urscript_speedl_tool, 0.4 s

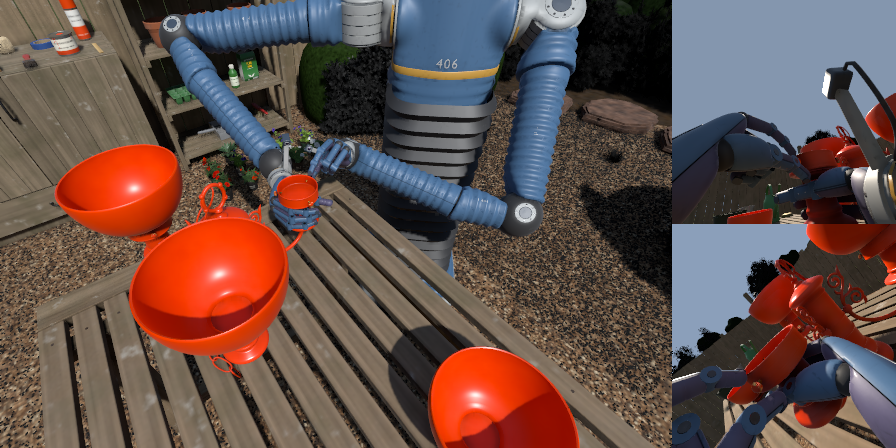R -57 495 543, 83 0 -56, -56 -1 -83, 22, tips 19 10 147, 23 51 141, 6 43 138, -10 54 136. L -65 455 609, -44 12 -89, -27 93 25, 8, tips 23 -23 145, 22 -61 142, 5 -31 67, -8 -29 61. Camera 651, -2 70 71, 100 3 0

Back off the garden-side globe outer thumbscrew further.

speedl(in_tool([0.000, -0.001, 0.001, 0.00, 0.00, 0.00]), a=5) # right
rq_move(239) # right
set_thumb([0.000, 0.000, 0.000]) # right
set_index([0.000, 0.000, 0.000]) # right
set_middle([0.000, 0.000, 0.000]) # right
set_ring([0.000, 0.000, 0.000]) # right
speedl(in_tool([0.007, -0.013, -0.001, 0.01, -0.23, 1.82]), a=5) # left
rq_move(237) # left
set_thumb([0.000, 0.000, 0.000]) # left
set_index([0.000, 0.000, 0.000]) # left
set_middle([0.000, 0.000, 0.000]) # left
set_ring([0.000, 0.000, 0.000]) # left
